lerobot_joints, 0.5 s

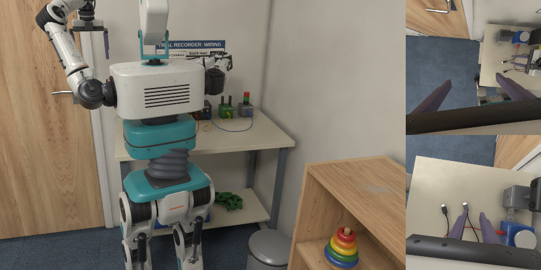R joints 96 40 -102 103 97 -67 -16, 473 -110 99, 6 25 -97, 97 -24 0, 36. L joints 145 19 -128 65 -39 101 -147, 484 174 421, 0 0 -100, 0 -100 0, 128. Torso joints 387. Base. Camera -1088 358 701, 82 -40 -41, -43 -90 2
{"right_j1.pos": 95.9, "right_j2.pos": 40.2, "right_j3.pos": -101.5, "right_j4.pos": 102.6, "right_j5.pos": 96.6, "right_j6.pos": -67.0, "right_j7.pos": -15.7, "right_grip.pos": 28, "left_j1.pos": 144.7, "left_j2.pos": 18.5, "left_j3.pos": -128.3, "left_j4.pos": 65.0, "left_j5.pos": -38.7, "left_j6.pos": 100.7, "left_j7.pos": -146.6, "left_grip.pos": 100, "t1.pos": 386.9, "forward.pos": 0.0, "left.pos": 0.0, "turn_left.pos": 0.0}

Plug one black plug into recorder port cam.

{"right_j1.pos": 92.3, "right_j2.pos": 36.7, "right_j3.pos": -101.1, "right_j4.pos": 100.0, "right_j5.pos": 99.8, "right_j6.pos": -68.4, "right_j7.pos": -40.2, "right_grip.pos": 28, "left_j1.pos": 144.7, "left_j2.pos": 18.5, "left_j3.pos": -128.3, "left_j4.pos": 64.9, "left_j5.pos": -38.7, "left_j6.pos": 100.8, "left_j7.pos": -146.6, "left_grip.pos": 100, "t1.pos": 386.4, "forward.pos": 0.1, "left.pos": 0.0, "turn_left.pos": 0.0}
